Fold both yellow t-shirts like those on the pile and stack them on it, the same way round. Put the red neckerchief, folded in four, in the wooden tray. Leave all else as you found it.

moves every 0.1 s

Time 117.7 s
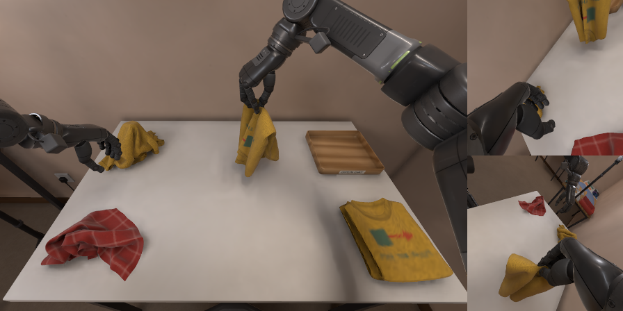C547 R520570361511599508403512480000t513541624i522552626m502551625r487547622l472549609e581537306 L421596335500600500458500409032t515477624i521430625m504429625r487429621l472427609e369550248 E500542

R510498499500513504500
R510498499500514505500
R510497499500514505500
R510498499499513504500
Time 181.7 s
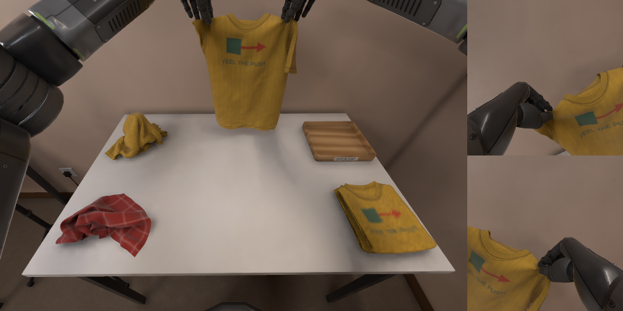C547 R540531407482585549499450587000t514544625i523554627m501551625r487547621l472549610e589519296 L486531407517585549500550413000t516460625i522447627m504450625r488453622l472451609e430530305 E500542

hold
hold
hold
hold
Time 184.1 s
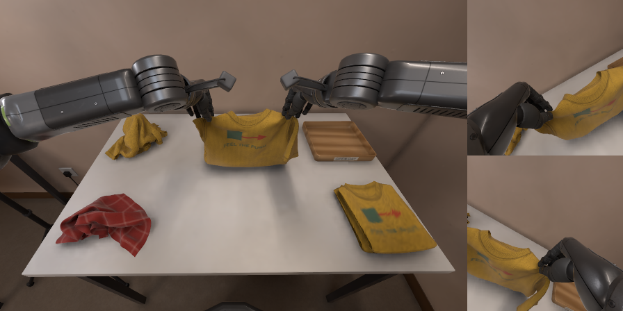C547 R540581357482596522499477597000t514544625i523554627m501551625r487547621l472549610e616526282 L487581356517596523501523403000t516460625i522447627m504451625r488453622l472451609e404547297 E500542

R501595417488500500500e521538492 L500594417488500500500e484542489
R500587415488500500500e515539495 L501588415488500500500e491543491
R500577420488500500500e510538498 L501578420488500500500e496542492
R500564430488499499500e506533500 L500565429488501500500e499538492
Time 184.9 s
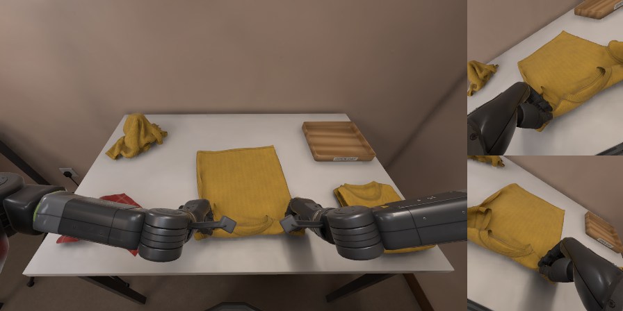C546 R541629306482598494499506600000t514544624i523555627m501551625r487547621l472549610e623551280 L487630306518598494501494400000t516460625i522447627m504451625r488453622l472451609e400575291 E500542

R499513482489500500500 L500513482489500500500
R499507491492500500500 L499507490492500500500
R500503496
hold
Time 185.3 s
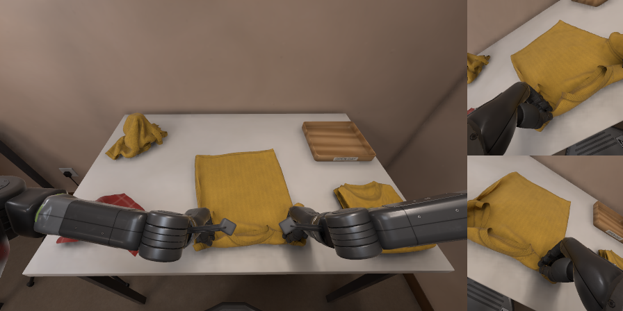C546 R541633301482597483499517599000t514544624i523555627m501551625r487547621l472549610e623552280 L487633300518597483501483401000t516460625i523447626m504451625r488453622l472451609e400577290 E500542

R500499499499500499500 L500499500499500500500
hold
hold
hold
hold
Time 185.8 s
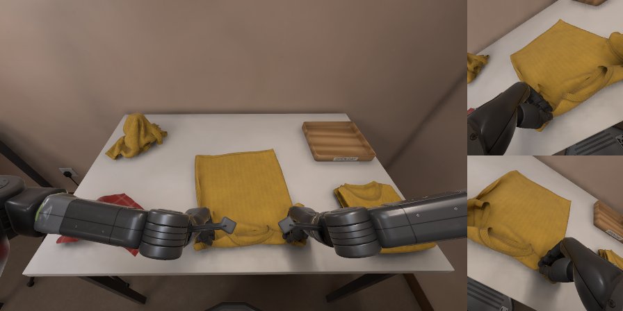C546 R541633301483597482499518598000t514544624i523555627m501551625r487547621l472549610e623552281 L487633300518597483501482402000t516460625i522447626m504451625r488453622l472451609e400577291 E500542

R500498500499500500500t506536479i496474488m503490495r500502500l500501500 L500499499499500500500t504460478i496525488m501508495r500498500l500498500
R500497500498500500500t503517491i498492497m502500498r499509501l498509501 L500498499498500500500t502480490i498509495m500497499r499489501l499493501
R500497500497500500500t501489499i499510499m502515500r499519501l499520501 L499497500497500500500t499507498i499489500m500488500r499479500l499482501
R500497500497500500500t501477500i499512498m502519500r498524502l500523500 L499497500497500500500t499519500i499483500m500484501r499478500l500476500
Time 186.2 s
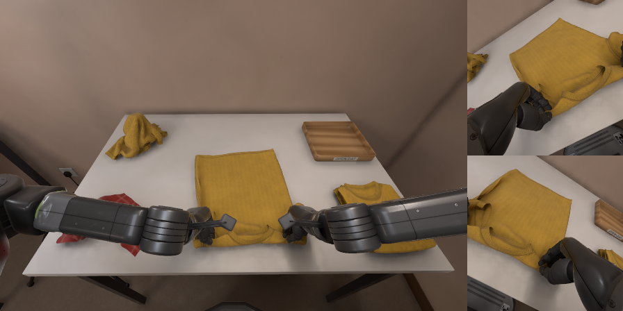C546 R541633301483596479499521598001t515542623i522558626m503559625r486560622l471562611e623551281 L487633300518596480501479402003t516461623i522442626m504443624r487439622l471440610e400576291 E500542

R499497500497500500500t501474501i498518498m502519500r501516500l501516499 L499497500497500500500t499522500i499481499m500483500r501485499l501482499
R499497500497500500500t500482501i499513499m501510500r501509499l501508499 L500497500497500500500t499516501i499488499m500487501r501493499
R499497500497500500500t500495500i500506500l501503499 L500497500496500500500t500505500i500496499m500493500
R500497500496500500500 L500497500496500500500r500499500
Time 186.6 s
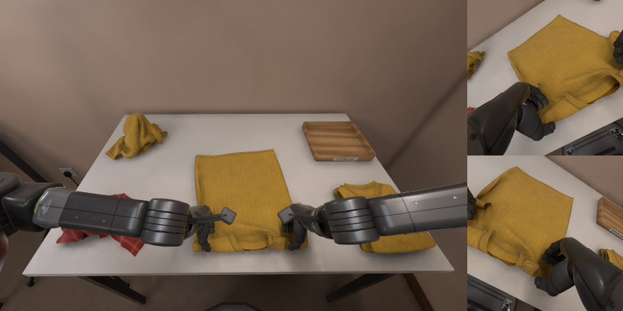C546 R541632301483595475499525597037t515521624i521573625m504573625r487573622l472574609e622549281 L487632300518595475501474403037t515480624i521427625m504428625r488428621l472426609e400575291 E500542

R500497500496500500500m500499500 L500497500497500500500t500498500i500501500
R500497500497500500500i500499500 L499498500497500500500t500499500
R500497500497500500500 L499498500497500500500
R500498500497500500500 L500497500497500500500
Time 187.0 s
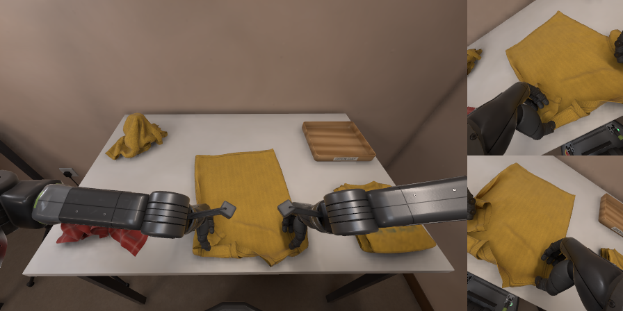C546 R541631301483594470499530595036t515521624i521572625m504572625r487573622l473575609e622548281 L487631300518594471501470405036t515479624i521428625m504428625r487428621l472426609e399574291 E500542

hold
R499499499
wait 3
R500499499
R500497500500499500500 L499498500500501500500
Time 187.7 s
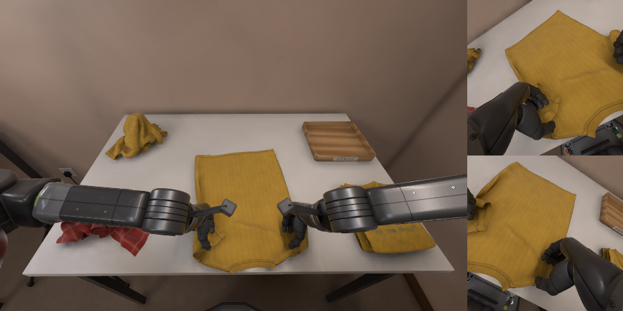C546 R541631301483594469499531595036t515521624i521572625m504572625r487573622l473575609e622547281 L487631300518594470501469405036t515479624i521428625m504428625r487428621l472426609e400574291 E500542

R500494502500497500500 L499494502500503500500
R501490504500495500500 L498490505500505500500
R501486506500494500500 L498485507500507500500
R502481508500492500500 L498481508500508500500
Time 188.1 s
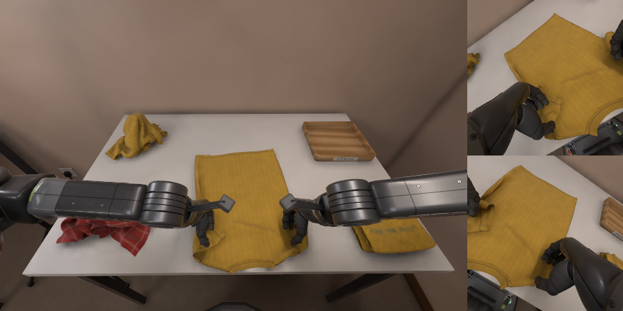C546 R541628302484593468493531595036t515521624i521572625m504572625r487573622l473575609e623545280 L487628302515594468495469405036t515479624i521428625m504428625r487428621l472426609e398571291 E500542

R502478511500489500500e501481495 L497478510500510500500
R502477511500489500500 L497478511500511500500e494481500
R501479509500490500500 L497480510500510499500
R501483507500492500500 L498483507500508499500
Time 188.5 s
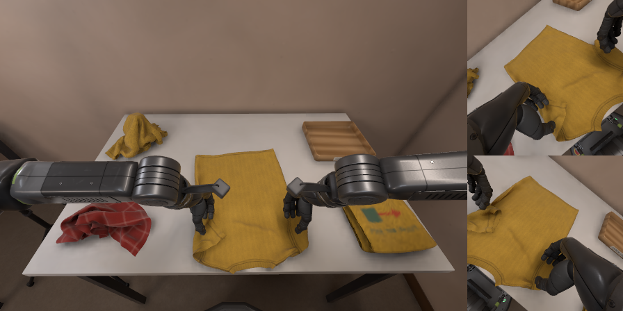C546 R542619307489593466479531593036t515521624i521572625m504572625r487573622l473575609e623538277 L486619306511594466481469407036t515479624i521428625m504428625r487428621l472426609e396564291 E500542

R501488505500494500500 L498487505500506500500
R501492503500496500500 L499491503
R500496501
hold
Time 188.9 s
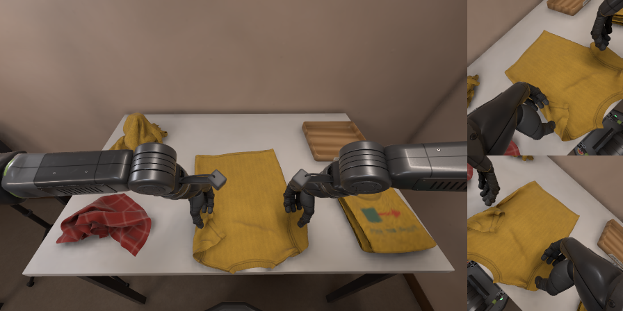C546 R543616308491593465474531591036t515521624i521572625m504572625r487573622l473575609e624536277 L485616308509594466476469408036t515479624i521428625m504428625r487428621l472426609e396562291 E500542

hold
hold
R498499499501498500500t500499500i500501500m500502500r500501500l500501500 L497499503501502500500t500501500i500499500m500499500r500499500l501499500
R497499499502496500500 L494499507502505500500
R494499499503492500500 L490499512503508499500
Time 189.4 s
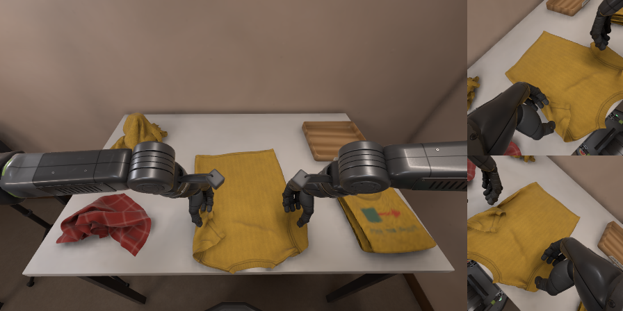C546 R542616308492594466472531591036t515521624i521572625m504572625r487573622l473575609e623536277 L484616309508594466475469408036t515479624i521428625m504427625r487427621l472425609e395562290 E500542

R491499499503489500500i500501500 L488499516504509499500
R488499498503486501500 L485499521505511499500
R487500498504485501500 L484499524505513499500
R486500498505484501500 L483499526505514499500
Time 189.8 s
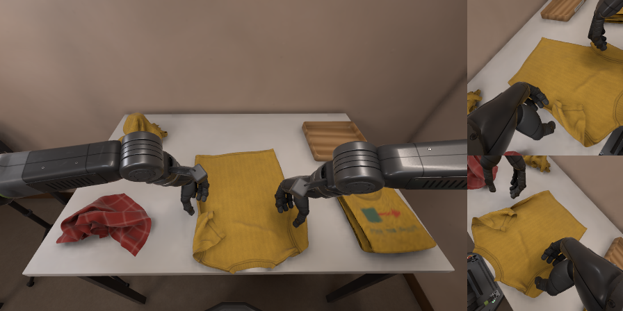C546 R538616308497595470455526585038t515521624i521573625m504574625r487574622l473575609e622537279 L479616318504596471459476412038t515479624i521427625m504427625r487427621l473425609e390561286 E500542

R485501499505484501500 L485499525505514499500
R483501499504484501500 L487499525506514498500
R483501498504485501500e488497512 L488499525506514498500e496497496
R482501498504484501500 L489499526506514499500
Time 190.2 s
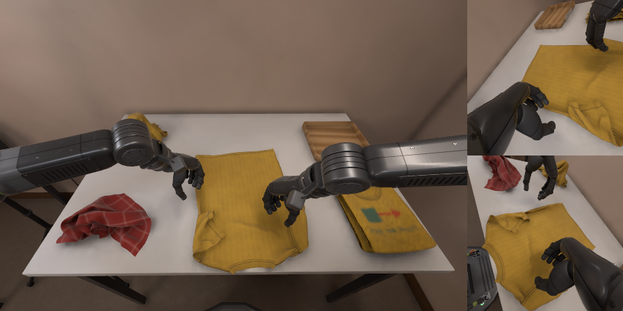C547 R532617308502597475437521575038t515521624i521573625m504574625r487574622l473575609e618536284 L473616328501597478442483420038t515479624i521427625m504427625r487427621l473425609e388561284 E500542

R482501498505484501500 L491498526506514499500
R481502498505484501500 L495499526506514499500
R481502498505485501500 L496499526506514499500
R480502498504484502500 L498499526505514499500
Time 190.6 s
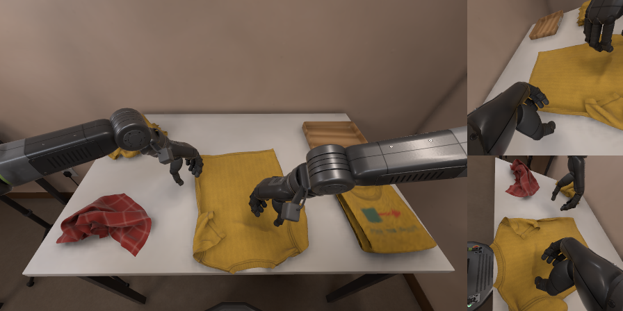C547 R525618308506598482423516562038t515521624i521573625m504574625r487574622l473575609e612536289 L470616338499599484429488431038t515479624i521427625m504427625r487427621l473425609e390562285 E500542

R480503497504484502500 L499500526505515499500
R478503496504484503500 L501503526505516498500
R478504496504485503500e482503513 L501505526504516498500
R476505495504484504500e482502513 L501508526504516499500
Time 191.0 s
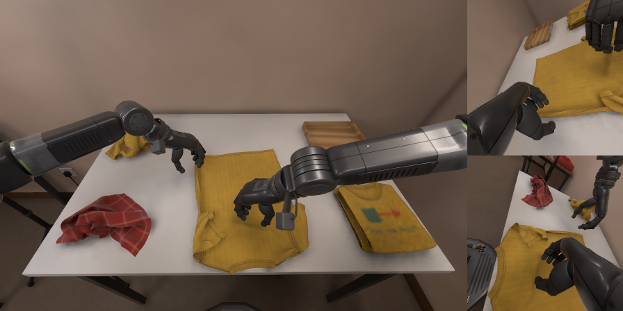C547 R516620307506599490409510541038t515521624i521573625m504574625r487574622l473575609e606537294 L470617351499600491414495449038t515479624i521427625m504427625r487427621l473425609e395564289 E500542

R475506495504484504500 L501510527504516499500
R473508495504484504500 L501511527504516499500
R473509495504485503500 L501513527504516499500
R472509495504484503500 L502513528504516499500
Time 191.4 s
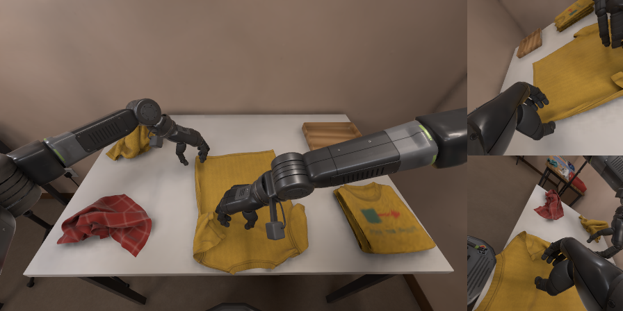C546 R505624306503600496402504520038t515521624i521573625m504574625r487574622l473575609e597540300 L470623363499600496405498469038t515479624i521427625m504427625r487427621l473425609e404569296 E500542

R472511495504485503500 L502515528504514499500
R473513496502488503500 L504516526503511500500
R475514497501491501500e473509512 L504516523502507500500
R480513497501494500500e475506510 L504514517501504500500
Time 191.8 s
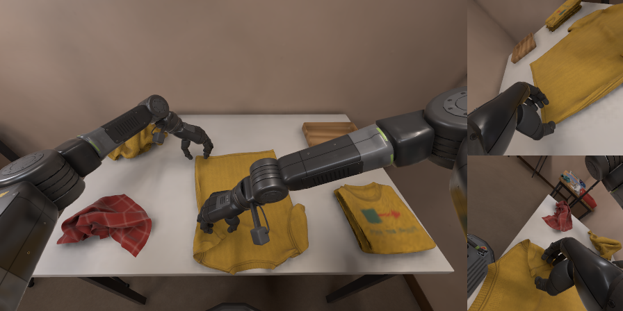C546 R495628305500600499400500504038t515521624i521573625m504574625r487574622l473575609e587544305 L472629373500600500401500484038t515479624i521427625m504427625r487427621l473425609e420573302 E500542

R486510497501496500500e484506506 L502510512500502500500
R493505499500498501500 L502504506
L502500501501501501500
hold
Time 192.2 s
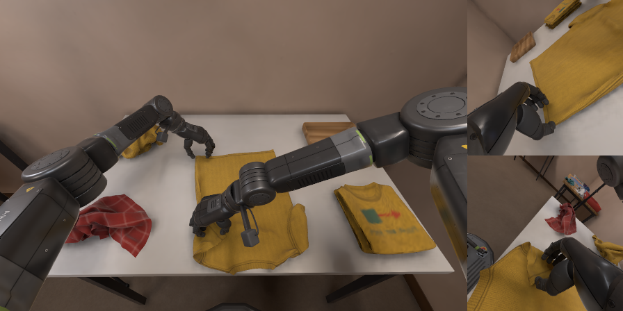C546 R490632305500600500400500499038t515521624i521573625m504574625r487574622l473575609e582546307 L472633377500600500401500487038t515479624i521427625m504427625r487427621l473425609e427573304 E500542

L500499499
hold
hold
R501502499 L501502499
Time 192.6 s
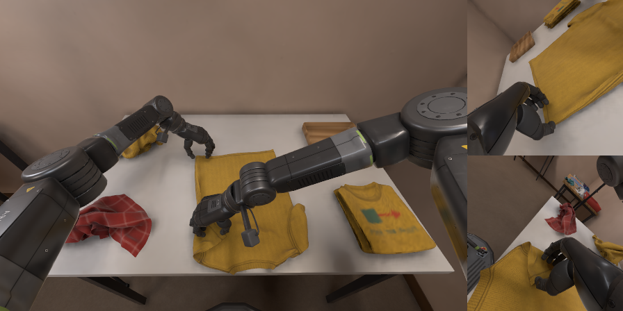C546 R490632305500600500400500499038t515521624i521573625m504574625r487574622l473575609e582546307 L472633377500600500401500487038t515479624i521427625m504427625r487427621l473425609e427573305 E500542

R501505498 L501506499
R501508498 L501509499
R501507499 L501509499
R501507499 L501509499
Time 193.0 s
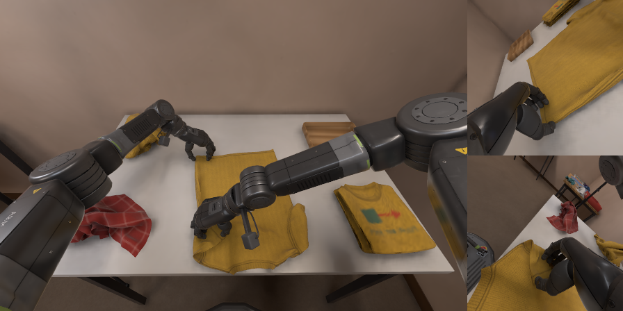C546 R490635305500600500400500499038t515521624i521573625m504574625r487574622l473575609e582548307 L473637377500600500401500487038t515479624i521427625m504427625r487427621l473425609e429575305 E500542

R501507499 L501508499
hold
R500501499
hold
hold
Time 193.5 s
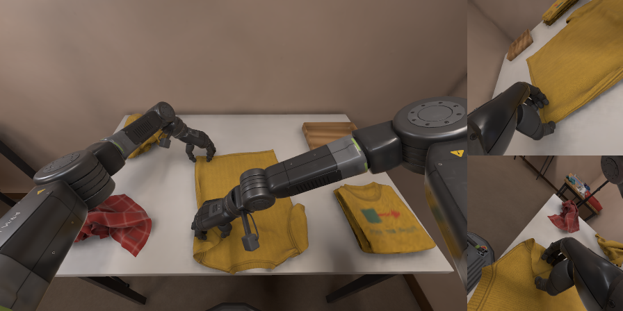C546 R490637305500600500400500499038t515521624i521573625m504574625r487574622l473575609e582550307 L473638378500600500401500488037t515479624i521428625m504428625r487427621l473425609e430576305 E500542

Lm500499501
hold
Rt500504500i500496500m500496500r500495500l500495500 Lt500495500i500504500m500504501r500505500l500504500
L501502498
Rt500504500i500496500m500496500r500495500l500495500 L502502499t500495500i500504500m500505500r500505500l500504500
Rt500504500i500496500m500496500r500495500l500495500 L502502499t500496500i500504500m500505500r500505500l500505500
